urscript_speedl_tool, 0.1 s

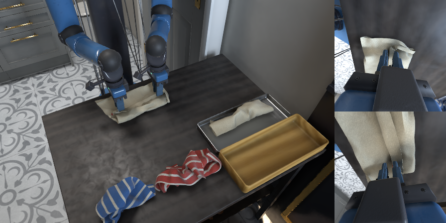R -194 759 685, 0 100 0, 46 0 -89, 16. L -43 763 772, 0 100 0, 46 0 -89, 16. Base. Camera 790, 0 76 65, 100 1 0

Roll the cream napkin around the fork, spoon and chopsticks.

speedl(in_tool([-0.023, -0.037, -0.047, 0.00, 0.00, 0.00]), a=5) # right
rq_move(212) # right
speedl(in_tool([0.005, -0.035, -0.048, 0.00, 0.00, 0.00]), a=5) # left
rq_move(211) # left
set_base([0.000, 0.000, 0.00])
